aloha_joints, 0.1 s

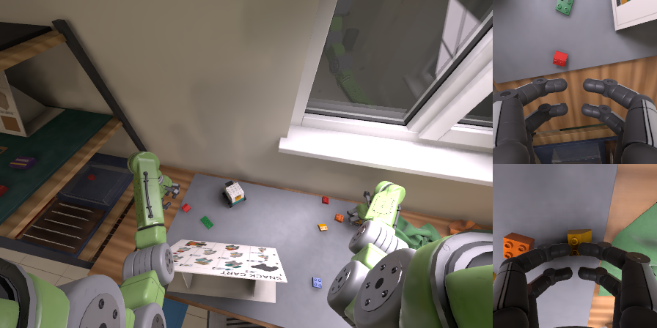R joints 46 12 41 23 150 93 -151, 399 -540 32, -5 1 -100, -21 -98 0, 7, tips 18 -11 130, 18 11 130, -18 11 131, -18 -11 131. L joints 15 -6 48 64 50 -135 8, 494 308 161, 0 1 -100, -89 46 0, 18, tips 19 17 131, 18 -17 130, -18 -17 130, -18 17 130. Torso joints 825. Base. Camera 108 -5 885, 61 -3 -79, -5 -100 0
[0.262, -0.096, 0.832, 1.114, 0.868, -2.348, 0.134, 0.14, 0.019, 0.017, 0.131, 0.018, -0.017, 0.130, -0.018, -0.017, 0.130, -0.018, 0.017, 0.130, 0.806, 0.204, 0.716, 0.404, 2.623, 1.629, -2.642, 0.05, 0.018, -0.011, 0.130, 0.018, 0.011, 0.130, -0.018, 0.011, 0.131, -0.018, -0.011, 0.131, 0.825, 0.000, 0.000, 0.000]

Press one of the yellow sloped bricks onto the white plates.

[0.261, -0.097, 0.833, 1.114, 0.868, -2.348, 0.134, 0.14, 0.019, 0.017, 0.130, 0.018, -0.017, 0.130, -0.018, -0.016, 0.130, -0.018, 0.017, 0.130, 0.806, 0.209, 0.704, 0.403, 2.627, 1.618, -2.637, 0.05, 0.018, -0.012, 0.131, 0.018, 0.012, 0.130, -0.018, 0.012, 0.130, -0.018, -0.011, 0.130, 0.825, 0.000, 0.000, 0.000]
